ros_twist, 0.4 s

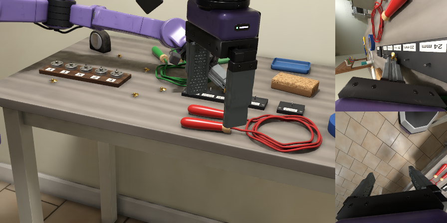R 392 -441 1026, 0 0 -100, 0 100 0, 94. L 685 8 828, 43 -76 -49, -15 47 -87, 3. Base. Camera 131 -902 1262, 35 83 -44, 92 -38 2

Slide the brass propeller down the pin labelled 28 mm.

right_twist: {linear: {x: 0.000, y: 0.000, z: 0.000}, angular: {x: 0.00, y: 0.00, z: 0.00}}
right_gripper: {position: 0.094}
left_twist: {linear: {x: -0.006, y: 0.011, z: 0.000}, angular: {x: 0.00, y: 0.00, z: 0.00}}
left_gripper: {position: 0.007}
cmd_vel: {linear: {x: 0.000, y: 0.000}, angular: {z: 0.000}}
